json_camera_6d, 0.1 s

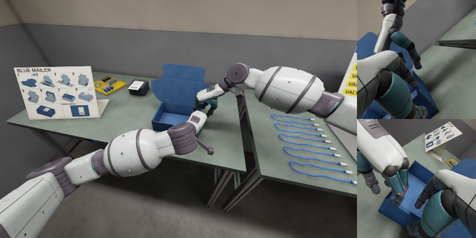R 127 -29 704, -3 72 70, -98 -15 11, 17, tips 21 32 153, 23 85 154, 9 53 91. L 92 46 665, 7 36 93, -38 87 -31, 29, tips 21 -22 153, 22 -89 154, 9 -54 93. Base. Camera 584, 0 -72 -70
{"right": {"position": [0.127, -0.029, 0.704], "rotation": [-0.180, 0.683, -0.707, -0.983, -0.147, 0.109], "gripper": 0.017, "thumb": [0.021, 0.032, 0.153], "index": [0.023, 0.085, 0.154], "middle": [0.009, 0.053, 0.091]}, "left": {"position": [0.092, 0.046, 0.665], "rotation": [0.923, 0.330, -0.199, -0.379, 0.873, -0.307], "gripper": 0.029, "thumb": [0.021, -0.022, 0.153], "index": [0.022, -0.089, 0.154], "middle": [0.009, -0.054, 0.093]}, "base": [0.000, 0.000, 0.000]}

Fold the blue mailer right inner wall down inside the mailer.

{"right": {"position": [0.158, -0.038, 0.692], "rotation": [-0.265, 0.676, -0.687, -0.954, -0.288, 0.085], "gripper": 0.017, "thumb": [0.021, 0.031, 0.154], "index": [0.022, 0.085, 0.154], "middle": [0.009, 0.054, 0.093]}, "left": {"position": [0.090, 0.043, 0.660], "rotation": [0.922, 0.333, -0.199, -0.382, 0.865, -0.325], "gripper": 0.019, "thumb": [0.021, -0.021, 0.153], "index": [0.025, -0.070, 0.149], "middle": [0.009, -0.054, 0.094]}, "base": [0.000, 0.000, 0.000]}
